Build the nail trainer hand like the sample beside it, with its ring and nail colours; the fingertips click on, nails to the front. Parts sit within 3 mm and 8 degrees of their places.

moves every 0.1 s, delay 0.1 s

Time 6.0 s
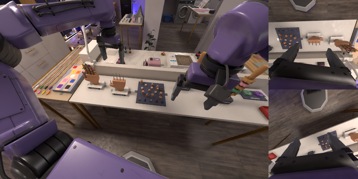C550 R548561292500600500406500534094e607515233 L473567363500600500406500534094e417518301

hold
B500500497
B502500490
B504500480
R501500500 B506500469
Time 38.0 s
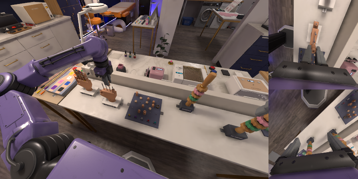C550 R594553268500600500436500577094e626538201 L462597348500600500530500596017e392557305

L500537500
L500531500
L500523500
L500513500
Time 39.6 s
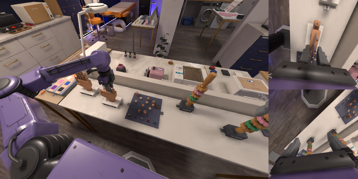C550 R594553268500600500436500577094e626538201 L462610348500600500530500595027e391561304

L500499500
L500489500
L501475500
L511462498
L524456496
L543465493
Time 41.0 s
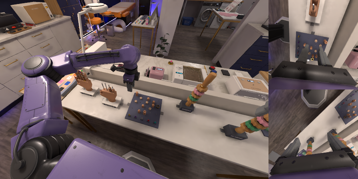C550 R594553268500600500436500577094e626538201 L499603342499600500530500596033e418550321

L564539490e559518517
L563541490
L562543490
L560545491
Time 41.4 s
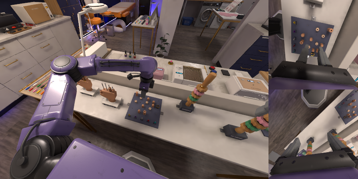C550 R594553268500600500436500577094e626538201 L519615339499600500530500596033e437554327

L558546491e557525500
L550545492e551529498
L540541494
L526529496
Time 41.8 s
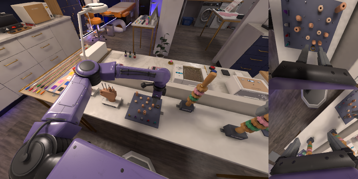C550 R594552268500600500436500577094e625538201 L538628336499600500530500596033e455560328

L513518498
hold
hold
hold
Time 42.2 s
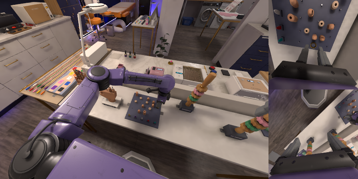C550 R594553268500600500436500577094e626538201 L544636335500600500530500595033e462566327

L500500501
hold
L500503501
L500510500
L500517500
L500521500
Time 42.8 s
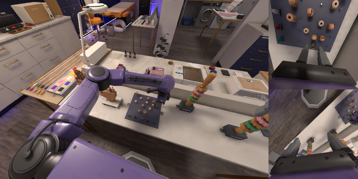C550 R594553268500600500436500577094e626538201 L544637335500600500530500595033e462566327

L500520500
L500515500
L500509500
hold
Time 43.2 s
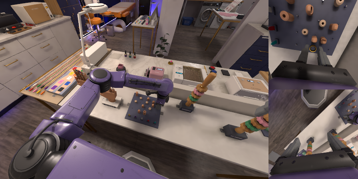C550 R594553268500600500436500577094e626538201 L544643335500600500530500595033e463569326

hold
hold
L500501500500500500484
hold
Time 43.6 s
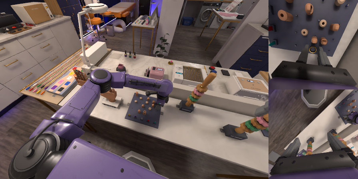C550 R594553268500600500436500577094e626538201 L544644335500600500530500595033e463569326

hold
hold
hold
L500500499500500500492
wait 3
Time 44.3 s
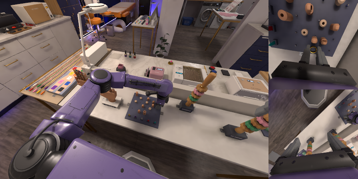C550 R594553268500600500436500577094e626538201 L544644335500600500530500595023e463569326

L496491501e494498502
L491481502e488494503
L477470504
L462464506
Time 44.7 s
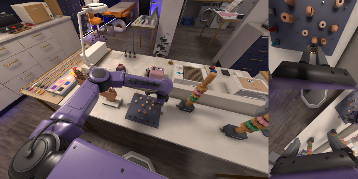C550 R594553268500600500436500577094e625538201 L543641335500600500530500595023e462569327

L449462507
L442462508e442479502
L440463509
L439463509
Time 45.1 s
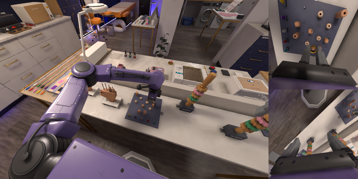C550 R594553268500600500436500577094e626538201 L528630338501600501530499595023e448562328

L438464509
L438464509e442487486
L437465509
L437465509
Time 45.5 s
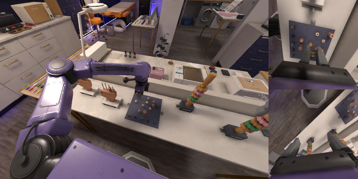C550 R594553268500600500436500577094e626538201 L509618341501600501530499595023e429556326

L437466510
L437467509
L436468509e452501472
L436469509
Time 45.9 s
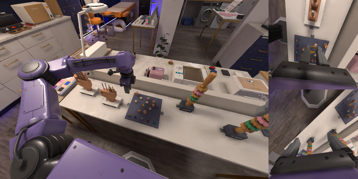C550 R594553268500600500436500577094e626538201 L489607344501600501530499596023e411553319

L435471510
L437474510
L447486508
L461499506
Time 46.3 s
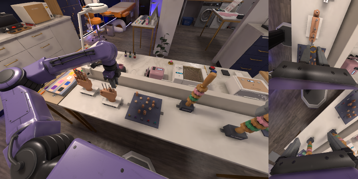C550 R594553268500600500436500577094e626538201 L470598347501600501530499596023e397555309

L477515503
L489525502
L496523501
hold
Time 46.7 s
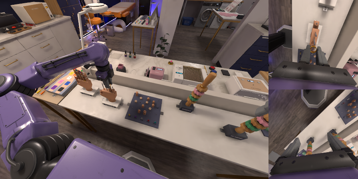C550 R594553268500600500436500577094e626538201 L462603348500600500530500596023e391558304

hold
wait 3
L500501500
hold
L499503500
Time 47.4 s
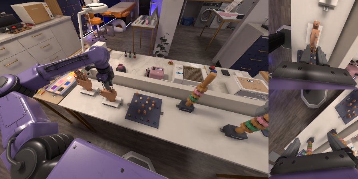C550 R594553268500600500436500577094e626538201 L462605348500600500530500595023e391559304

L499505500
L500507500
L500508500
L500500500
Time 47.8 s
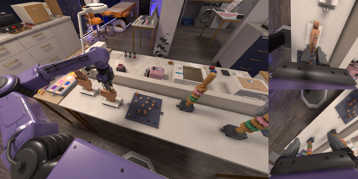C550 R594553268500600500436500577094e626538201 L462606348500600500530500595023e391559304

hold
hold
hold
hold
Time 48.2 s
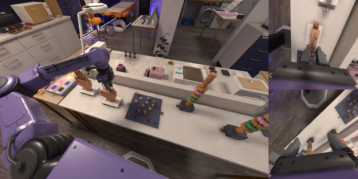C550 R594553268500600500436500577094e626538201 L462606348500600500530500595023e391559304

hold
hold
L500498499
hold
L500501499
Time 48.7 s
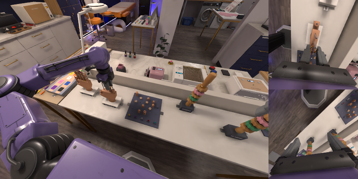C550 R594553268500600500436500577094e626538201 L462606348500600500530500595023e391559304

L500505500
L500507500
L500508500
L500508500
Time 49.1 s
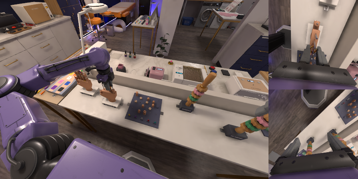C550 R594553268500600500436500577094e626538201 L462607348500600500530500595023e391559304

L500508499
L500508499
L500508500
L500508500
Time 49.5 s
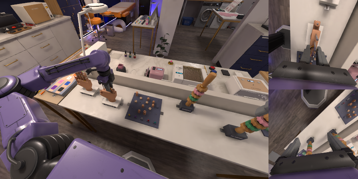C550 R594553268500600500436500577094e626538201 L462609348500600500530500596023e390560304

L500508500
L500507500
L500507500
L500507500
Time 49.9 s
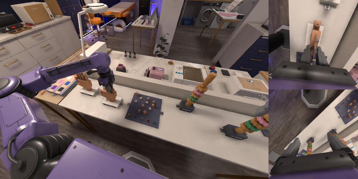C550 R594553268500600500436500577094e626538201 L462612348500600500530500595023e390560304

L500508500
L500507500
hold
hold
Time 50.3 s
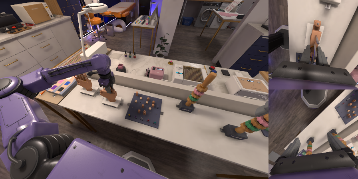C550 R594553268500600500436500577094e626538201 L462614348500600500530500596023e390561304

hold
L500501500499501500510
L500501500499501500507
hold
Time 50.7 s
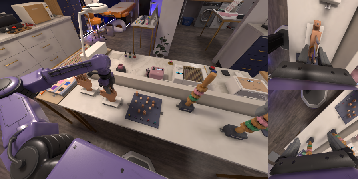C550 R594553268500600500436500577094e626538201 L462614348500600500530500595033e390561304

L500491500
L500477499
L503460500
L506446502
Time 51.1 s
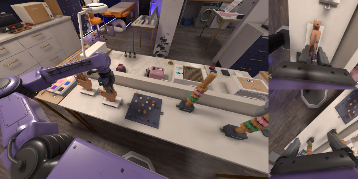C550 R594553268500600500436500577094e626538201 L462611348500600500530500595030e391560304

L517448506
L532460510500500500497e527480522
L545485514
L554509517
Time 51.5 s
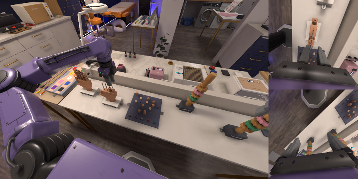C550 R594553268500600500436500577094e626538202 L468596350500600500530500595027e395554307

L557529519
L557541518
L554548517
L551552516e544517525
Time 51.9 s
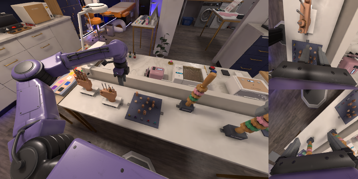C550 R594553268500600500436500577094e626538201 L485604356499600499530501595027e408552317

L548556515e542524522
L546558515
L540556513
L531550510
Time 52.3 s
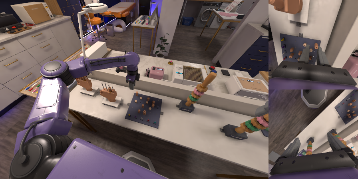C550 R594553268500600500436500577094e626538201 L500621360499600499530501595027e423558325

L520538506
L510523503
hold
hold
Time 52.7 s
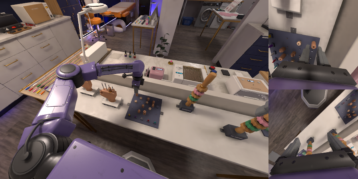C550 R594553268500600500436500577094e626538201 L507632362500600499530501595027e432563327

hold
hold
L501507500
L501514501
L501519501e502513501
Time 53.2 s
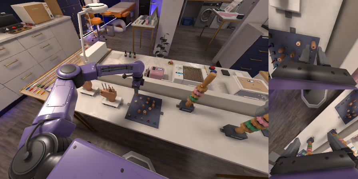C550 R594553268500600500436500577094e626538201 L507633362500600500530500595027e432564327

L500518501e502513501
L500514500e500509500
L499510500
hold
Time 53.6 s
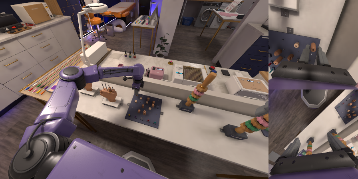C550 R594553268500600500436500577094e626538201 L507638363500600500531500595027e433567328

hold
hold
L500500500500499500485
hold
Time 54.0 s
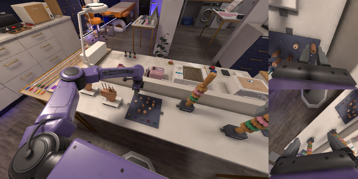C550 R594553268500600500436500577094e626538201 L507640363500600500531500595027e433567328

hold
hold
L500500500500500500492
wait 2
L499487499
L496472499
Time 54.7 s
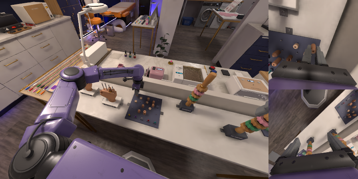C550 R594553268500600500436500577094e626538201 L507640363500600500530500595018e433567328

L487456497e482479495
L476446494e473476492
L466443491e464477488
L459442489
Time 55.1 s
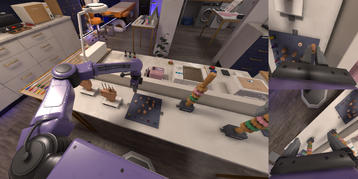C550 R594553268500600500436500577094e625538201 L503627362500600500530500595018e428562327

L454445488
L452446488
L450449487
L448450487e459488474
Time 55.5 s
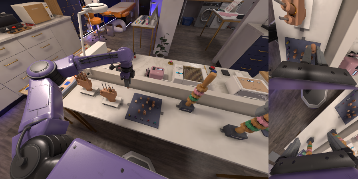C550 R594553268500600500436500577094e626538201 L489609358501600500530499596018e415555321

L446453486e459493472
L444455486
L443460485
L443466485
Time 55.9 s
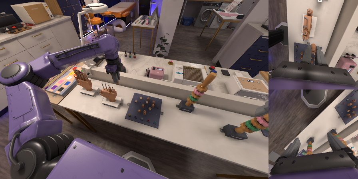C550 R594553268500600500436500577094e626538201 L472594354501600500530499596018e402552313

L452481487
L464496491
L479504495
L490505498
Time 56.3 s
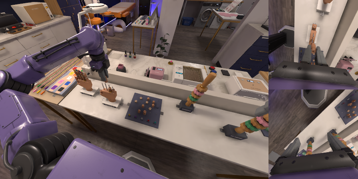C550 R595553268500600500436500577094e626538202 L458588350500600500530500595018e392553304

hold
hold
hold
hold
L499505500
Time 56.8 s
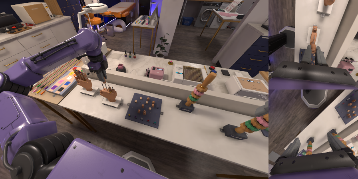C550 R594553268500600500436500577094e626538201 L456589350500600500530500595018e390554302

L500511500
L500523500
L500533500
L500541500
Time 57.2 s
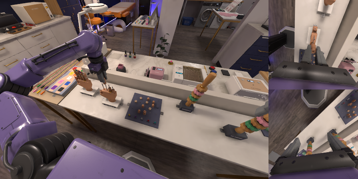C550 R594553268500600500436500577094e626538201 L456592350500600500530500596018e390555302

L500543500
L500535500
L500525499
hold
